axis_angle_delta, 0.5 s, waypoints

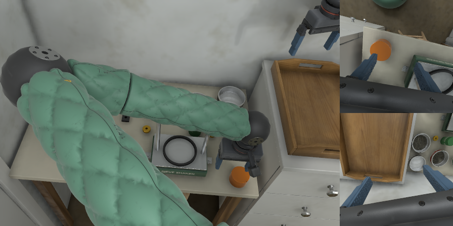R 696 -253 1148, 0 0 -100, 0 100 0, 110. L 504 15 891, 0 1 -100, 33 94 0, 80. Base. Camera 165 368 1709, 56 -22 -80, -28 -96 7

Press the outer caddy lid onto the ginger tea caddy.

right position: 0.0 0.1 0.0
left position: -0.5 -4.7 -4.5; rotation: -0.86 -0.51 -0.10 0.2
base: 0.0 0.0 0.0
